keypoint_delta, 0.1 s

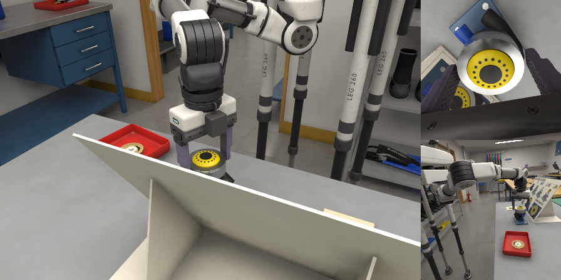R -18 367 508, 1 100 -1, 80 0 60, 82. Camera 462, -1 53 85, 100 3 0

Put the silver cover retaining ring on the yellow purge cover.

R500501499532500468468500535
